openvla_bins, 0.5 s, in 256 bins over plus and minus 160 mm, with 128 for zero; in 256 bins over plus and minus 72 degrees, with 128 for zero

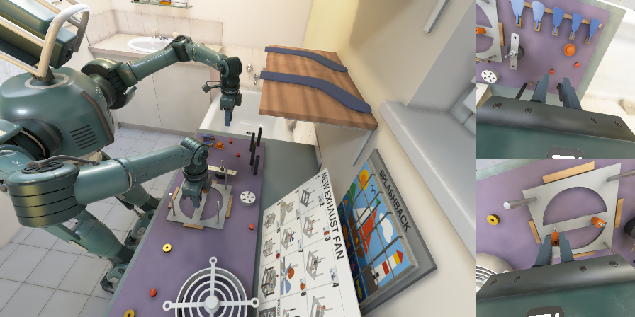R -129 135 723, -7 74 66, 14 -65 75, 15. L -39 -150 897, -7 74 67, 15 -66 74, 26. Base. Camera 675, 7 -74 -66

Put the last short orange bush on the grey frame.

127 135 134 128 128 128 0 128 128 128 128 128 128 60 128 128 128
